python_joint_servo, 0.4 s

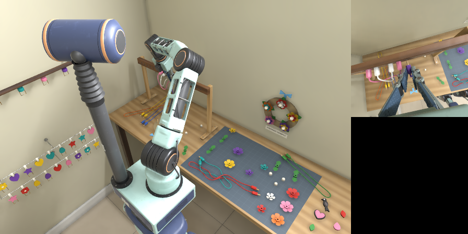R joints -12 46 63 81 -63 73 81, 498 419 352, 37 1 -93, 2 -100 -1, 14. Torso joints 407. Base. Camera -325 -507 1123, 51 57 -65, 71 -70 -7
arm.servo_j([-0.201, 0.802, 1.101, 1.416, -1.101, 1.267, 1.407])
arm.gripper.move(0.014)
torso.move(0.407)
base.move(0.000, 0.000, 0.000)

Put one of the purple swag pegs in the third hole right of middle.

arm.servo_j([-0.210, 0.821, 1.088, 1.372, -1.104, 1.271, 1.375])
arm.gripper.move(0.000)
